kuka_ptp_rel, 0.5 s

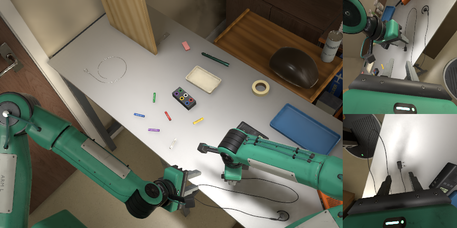R joints -37 125 29 132 103 -63 -28, 421 -306 50, -1 0 -100, 100 -7 -1, 50. L joints 120 -2 -99 127 -122 61 -148, 361 -194 152, 48 -54 -69, -72 20 -66, 35. Torso joints 579. Camera 19 -267 1149, 49 13 -86, 6 -99 -12

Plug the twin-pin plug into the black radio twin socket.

R: PTP_REL {A1 -4.71, A2 1.11, A3 -1.38, A4 -0.37, A5 -4.58, A6 4.05, A7 1.01}
R: GRIP(20.0)
L: PTP_REL {A1 0.03, A2 -0.03, A3 0.02, A4 0.04, A5 0.00, A6 0.04, A7 0.05}
